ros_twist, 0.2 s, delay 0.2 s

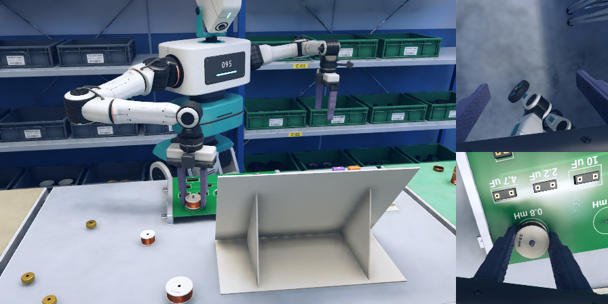R 377 -360 865, 0 0 -100, 83 56 0, 47. L 330 389 957, 0 0 -100, 80 -60 -1, 128. Base. Camera 1116 -953 1423, -65 65 -40, 70 71 0

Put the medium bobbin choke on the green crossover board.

right_twist: {linear: {x: 0.000, y: 0.002, z: -0.009}, angular: {x: 0.00, y: 0.00, z: 0.00}}
right_gripper: {position: 0.063}
left_twist: {linear: {x: 0.000, y: 0.000, z: 0.000}, angular: {x: 0.00, y: 0.00, z: 0.00}}
left_gripper: {position: 0.128}
cmd_vel: {linear: {x: 0.000, y: 0.000}, angular: {z: 0.00}}
